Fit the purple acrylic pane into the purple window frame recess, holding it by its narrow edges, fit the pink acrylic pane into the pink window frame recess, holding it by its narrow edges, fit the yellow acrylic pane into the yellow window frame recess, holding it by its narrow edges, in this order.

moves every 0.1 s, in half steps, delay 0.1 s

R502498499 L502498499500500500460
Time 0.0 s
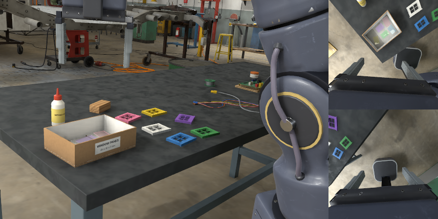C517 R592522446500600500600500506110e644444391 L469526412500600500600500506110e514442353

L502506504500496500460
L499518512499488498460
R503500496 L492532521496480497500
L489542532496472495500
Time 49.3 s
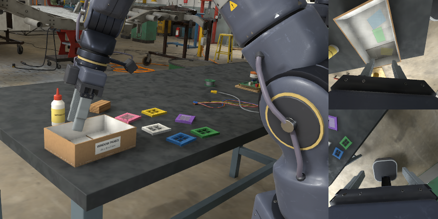C517 R592522446500600500600500506110e644444391 L457561421477597489541500409050e501455374

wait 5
L502498499501498502482
L501498497499494503500
L501498497498490501500
L502498499498490501500
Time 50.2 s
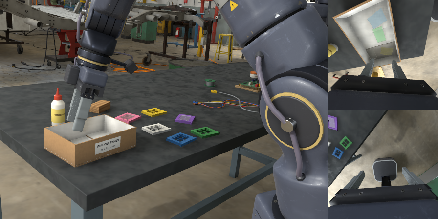C517 R592522446500600500600500506110e644444391 L457561421476596488544499410049e501455375

L501498497497484504500
L501498497496476506500
L501496497495470504500
L501496497495466504500
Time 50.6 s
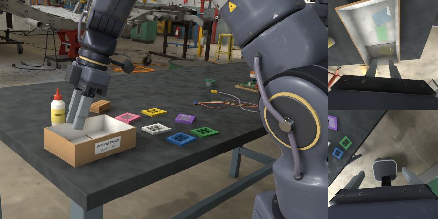C517 R592522446500600500600500506110e644444391 L457561421476595481559498419032e501457378

L500498496495464507500
L498496496495464507500
L501496497494466505500
L501498497494464505500e494518520
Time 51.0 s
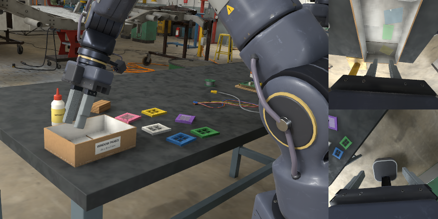C517 R592522446500600500600500506110e644444391 L456561421479593470579498439032e501460384

L501498497495464507500
L500496496495464507500
L503496496494466505500
L503498496493466503500
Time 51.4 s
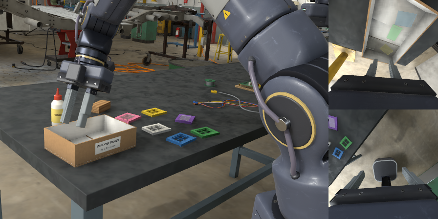C517 R592522446500600500600500506110e644444391 L456560420484591461593500462032e500464388

L503498496492464502500
L503498496493464499500
L503496496493466499500
L505496496491464500500
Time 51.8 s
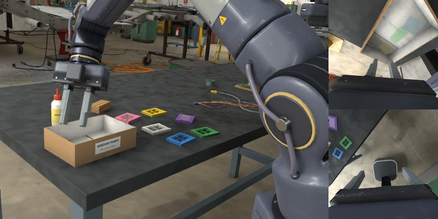C517 R592522446500600500600500506110e645444391 L456560420496588453599498489032e498469393

L506498499491464500500
L504498500492464502500
L504496498492464502500
L505496497493466499500
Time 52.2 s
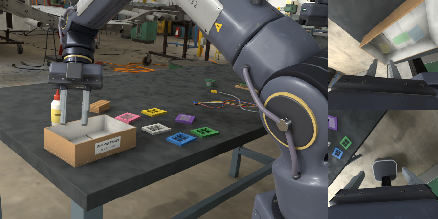C517 R592522446500600500600500506110e645444391 L457560420510585448598499517032e496475397

L504498498493472499500
L504496498496476500500
L504498498498486501500
L504498498498494501500
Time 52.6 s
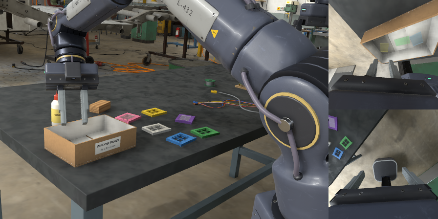C517 R592522446500600500600500506110e645444391 L457560420520583447594500534032e494479398

L502498499498496501500
L502498499500496500500
L503498496500496500500
L504498498500496500500
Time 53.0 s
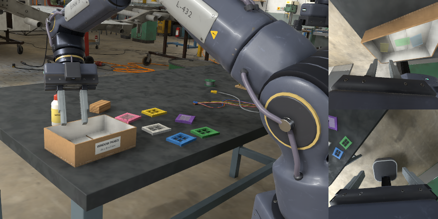C517 R592522446500600500600500506110e645444391 L457560420521582447593500537032e494480398

L502496499498496501500
L502498499498496501500
hold
hold
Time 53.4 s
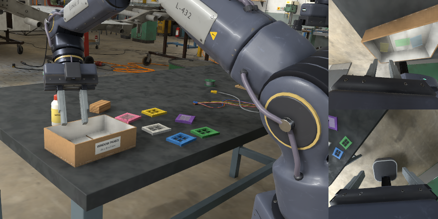C517 R592522446500600500600500506110e645444391 L457560421522582447592501540032e494481399

hold
L504512500
L507530501502498499500
L506544499
L503546496
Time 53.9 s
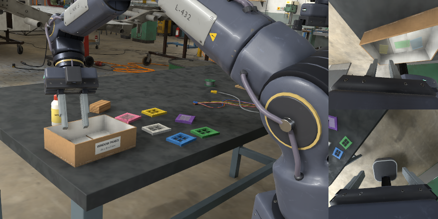C517 R592522446500600500600500506110e645444391 L458565421523582448591500541032e493484399

L500538496
L498526496
L498512496
L501502497
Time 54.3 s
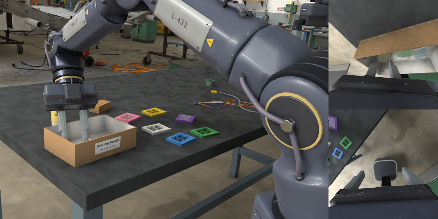C517 R592522446500600500600500506110e645444391 L457572420523582448591500541032e491487400

hold
hold
L504504498
L504510498
L502510499
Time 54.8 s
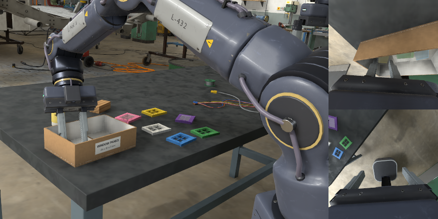C517 R592522446500600500600500506110e645444391 L458573420523582448591500541032e491488401

L501504497
L501500497500502500500
hold
hold
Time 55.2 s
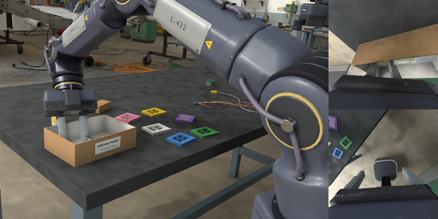C517 R592522446500600500600500506110e645444391 L458575420523582447592500540032e491489401

L502498499500500500497
L502498499500500500496
hold
hold
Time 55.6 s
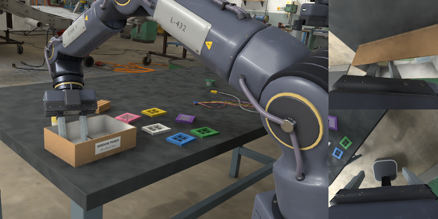C517 R592522446500600500600500506110e645444391 L457575420523582447592500540030e491489401

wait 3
L504498498501500502497
L504498498501500502496
L501498497500500500508
L501498497
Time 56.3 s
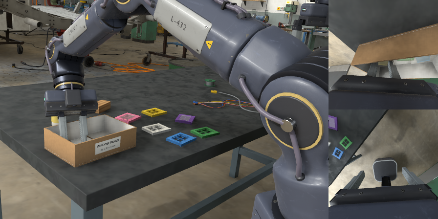C517 R592522446500600500600500506110e645444391 L458575420522582447592500540029e491488401

hold
hold
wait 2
L502478499
L502454499500498500500
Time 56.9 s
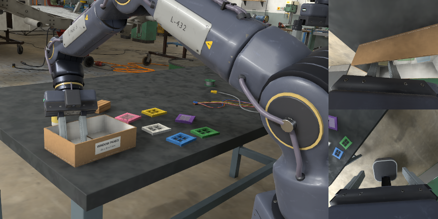C517 R592522446500600500600500506110e645444391 L458574420523582447592500540029e492488401

L504438498500496500500
L504432500500490500500
L511440508500480500500
L516456519502470499500
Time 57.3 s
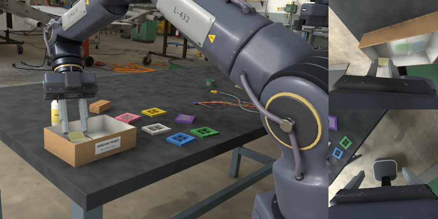C517 R592522446500600500600500506110e645444391 L458561421526582449589500545029e493482398

L523476534502464499500
L529490546503464501500
L534500553503464501500
L536502556502464499500
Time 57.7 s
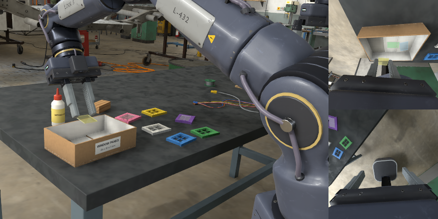C517 R592522446500600500600500506110e645444391 L463557430538583459574500567029e492485400

L534506557502464499500
L535506559503464501500
L535504559503464501500
L535504559503464501500
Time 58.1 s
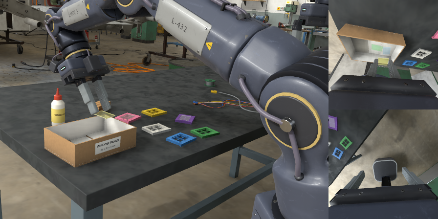C517 R592522446500600500600500506110e645444391 L470558443547583471553499585029e493490403

L533504560503464501500
L534504561503464501500
L532504558502464499500
L532504558504464500500
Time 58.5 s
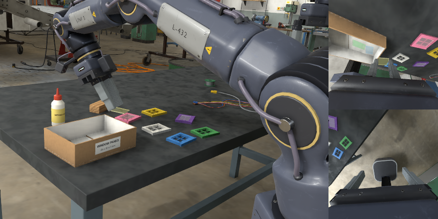C517 R592522446500600500600500506110e645444391 L477560457553584486528498596029e494493406

L530504559503464501500
L529502557503464501500
L529502557503464501500
L529502555502464504500
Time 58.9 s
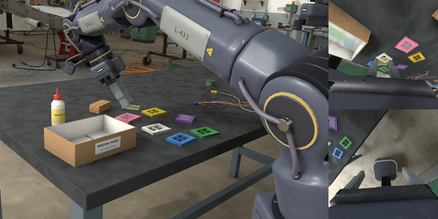C517 R592522446500600500600500506110e645444391 L483561470554584502501497600029e496492407

L529504555502464504500
L529504555501464502500
L526504554501466502500
L526502554504466503500
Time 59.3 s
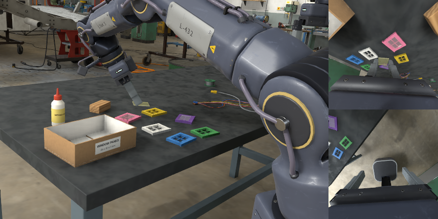C517 R592522446500600500600500506110e645444391 L489562483550585517473497596029e500491410

L526502554504464503500
L526502554501464502500
L523504549501464502500
L519506544502464504500
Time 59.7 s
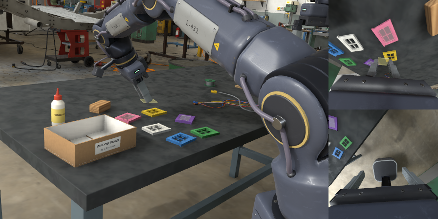C517 R592522446500600500600500506110e645444391 L494564496543585530449496586029e505489412

L518510538501468502500
L515514531503474501500
L509514518503482501500
L506510508501488502500
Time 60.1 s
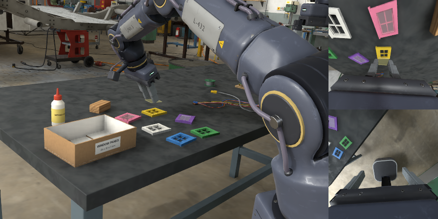C517 R592522446500600500600500506110e644444391 L497567504534585540431494572029e509488414

L504506500
hold
hold
hold
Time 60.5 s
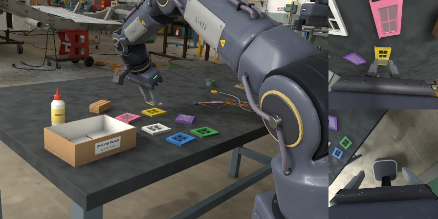C517 R592522446500600500600500506110e645444391 L497568505532585541428494569029e509487415

L502510499500498500500
L502522499
L501524497
L501516497
